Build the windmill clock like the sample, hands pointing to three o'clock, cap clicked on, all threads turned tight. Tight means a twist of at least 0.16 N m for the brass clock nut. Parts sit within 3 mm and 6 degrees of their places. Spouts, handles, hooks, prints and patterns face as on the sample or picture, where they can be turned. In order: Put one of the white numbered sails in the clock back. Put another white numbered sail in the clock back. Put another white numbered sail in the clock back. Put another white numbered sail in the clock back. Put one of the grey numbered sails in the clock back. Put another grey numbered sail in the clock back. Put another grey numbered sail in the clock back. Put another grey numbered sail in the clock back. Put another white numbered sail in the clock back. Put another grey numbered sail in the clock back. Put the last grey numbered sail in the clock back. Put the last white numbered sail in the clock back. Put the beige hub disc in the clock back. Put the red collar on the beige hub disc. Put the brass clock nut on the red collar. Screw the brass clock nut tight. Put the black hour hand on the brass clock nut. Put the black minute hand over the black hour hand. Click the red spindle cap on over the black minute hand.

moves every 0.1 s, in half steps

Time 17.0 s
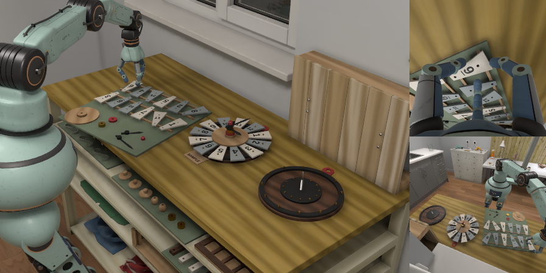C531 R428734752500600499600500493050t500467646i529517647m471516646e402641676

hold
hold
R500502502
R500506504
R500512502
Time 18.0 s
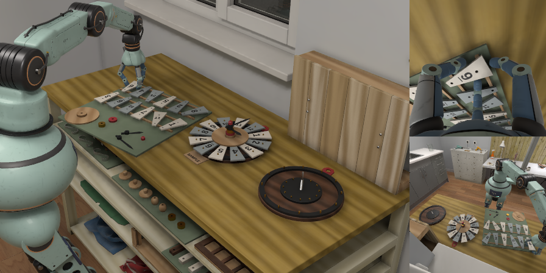C531 R428739753500600500600500493050t500467646i529517647m471516647e402646676

hold
hold
R500502500
R500504500
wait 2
R500500500t500505500i496498500m504498500
R500498500
Rt500505500
R500496500t500501500m501499500
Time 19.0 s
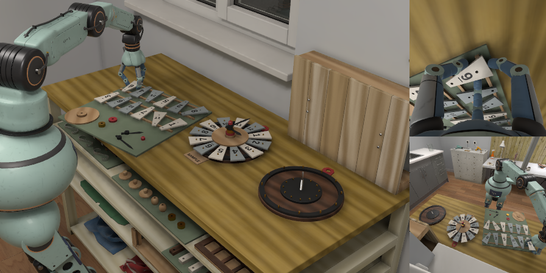C531 R428739753500600500600500493044t500471647i526515647m474515646e402646676

R500484498t500504498i495497498m505497498
R502468494500498500500t500508497i490494496m511494496
R519452475500492500500t500511496i487492494m514492494
R538444451500488500500i488493495
R553454430500482502500m512492495
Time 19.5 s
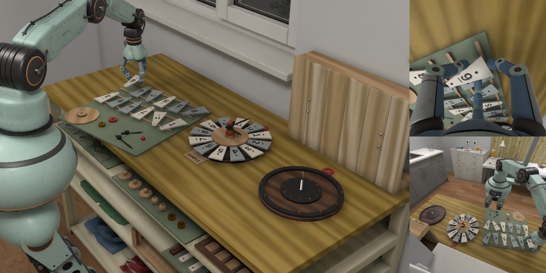C531 R432730748500600500600500499039t500473646i523513645m476515646e405631673

R561474416500480502500i489494496
R565484413500478500500
R565486413498478500500
R565486413498478500500
R565486413500478500500
